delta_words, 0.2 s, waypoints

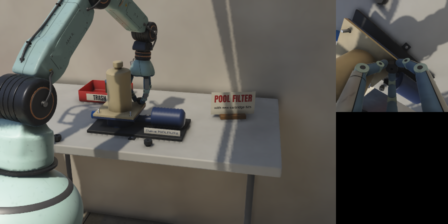R -107 539 1455, -8 99 -12, 100 7 -6, 22, tips 0 -18 146, 17 9 146, -16 10 147. Base. Camera 1389, 0 38 93, 100 1 0

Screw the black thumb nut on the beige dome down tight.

R up 1 near 1 cw 10 close 15t500518491i477488486m522487486 B500500500
